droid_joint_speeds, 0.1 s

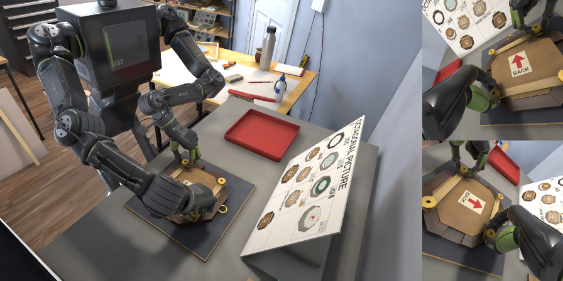R joints 66 18 -42 34 81 -90 -87, 598 -183 52, -1 0 -100, -7 100 0, 16, tips 15 31 124, 24 61 125, 6 62 124, -10 43 56, -22 42 51. L joints 57 0 -80 95 20 -113 103, 436 -63 52, 1 0 -100, -91 -42 -1, 16, tips 14 -31 124, 24 -61 125, 6 -63 125, -10 -42 56, -22 -41 52. Torso joints 462. Base. Camera 876 -457 632, -50 59 -64, 75 67 4

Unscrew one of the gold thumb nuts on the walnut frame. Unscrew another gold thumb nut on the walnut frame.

[0.03, -0.03, 0.00, -0.08, -0.01, 0.00, -0.04, 0.99, 0.000, 0.000, 0.000, 0.000, 0.000, 0.000, 0.000, 0.000, 0.000, 0.000, 0.000, 0.000, 0.000, 0.000, 0.000, 0.00, 0.00, 0.00, 0.00, 0.00, 0.00, 0.00, 0.99, 0.000, 0.000, 0.000, 0.000, 0.000, 0.000, 0.000, 0.000, 0.000, 0.000, 0.000, 0.000, 0.000, 0.000, 0.000, 0.000, 0.000, 0.000, 0.00]
